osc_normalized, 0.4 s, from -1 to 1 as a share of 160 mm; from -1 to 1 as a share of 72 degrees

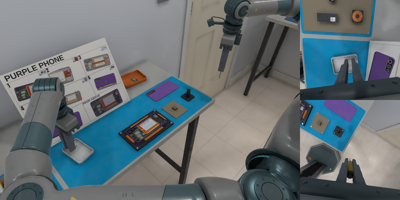R 460 -286 1000, 0 0 -100, 36 -93 0, 14. L 643 388 884, 0 0 -100, 98 18 0, 13. Base. Camera 83 537 1545, 53 -53 -66, -70 -71 0

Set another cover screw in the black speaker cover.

[0.000, 0.000, 0.000, 0.000, 0.000, 0.000, 1.00, 0.009, -0.013, -0.083, 0.000, 0.001, -0.007, 0.80, 0.000, 0.000, 0.000]
